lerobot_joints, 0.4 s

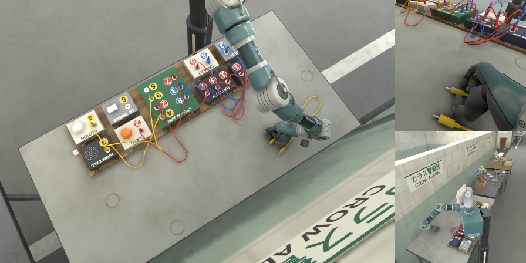R joints 69 34 -113 49 98 -99 -137, 453 -372 -10, -14 -48 -86, -96 28 0, 12, tips 17 28 107, 18 66 108, 6 44 74, -10 40 66, -22 39 59. Torso joints 790. Base. Camera 262 -749 1187, -11 21 -97, 89 45 0
{"j1.pos": 68.9, "j2.pos": 34.3, "j3.pos": -112.7, "j4.pos": 49.5, "j5.pos": 97.6, "j6.pos": -98.6, "j7.pos": -137.4, "grip.pos": 12, "thumb_x.pos": 17.4, "thumb_y.pos": 27.9, "thumb_z.pos": 106.8, "index_x.pos": 17.6, "index_y.pos": 65.6, "index_z.pos": 108.0, "middle_x.pos": 6.0, "middle_y.pos": 43.7, "middle_z.pos": 74.0, "ring_x.pos": -9.7, "ring_y.pos": 40.2, "ring_z.pos": 66.1, "little_x.pos": -21.7, "little_y.pos": 39.3, "little_z.pos": 59.1, "t1.pos": 790.0, "forward.pos": 0.0, "left.pos": 0.0, "turn_left.pos": 0.0}

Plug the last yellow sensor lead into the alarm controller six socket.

{"j1.pos": 67.7, "j2.pos": 33.2, "j3.pos": -112.5, "j4.pos": 47.3, "j5.pos": 97.4, "j6.pos": -98.1, "j7.pos": -138.3, "grip.pos": 12, "thumb_x.pos": 17.4, "thumb_y.pos": 28.0, "thumb_z.pos": 106.8, "index_x.pos": 17.5, "index_y.pos": 65.4, "index_z.pos": 108.0, "middle_x.pos": 6.0, "middle_y.pos": 43.8, "middle_z.pos": 74.2, "ring_x.pos": -9.7, "ring_y.pos": 40.3, "ring_z.pos": 66.1, "little_x.pos": -21.5, "little_y.pos": 39.3, "little_z.pos": 59.2, "t1.pos": 789.9, "forward.pos": 0.0, "left.pos": 0.2, "turn_left.pos": 0.0}
